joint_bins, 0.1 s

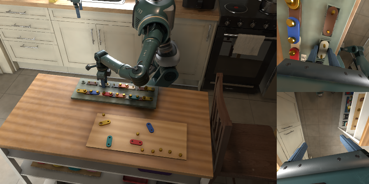R joints 112 33 -99 79 -73 97 -135, 525 -185 269, 0 0 -100, 0 100 0, 110. L joints 54 72 -70 123 -108 84 39, 352 301 31, 1 1 -100, -21 -98 -1, 34. Torso joints 384. Base. Camera 192 1400 1043, -3 -71 -71, -100 5 0

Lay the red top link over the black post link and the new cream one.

128 128 128 128 128 128 128 255 130 129 130 130 131 131 128 92 128 128 128 128
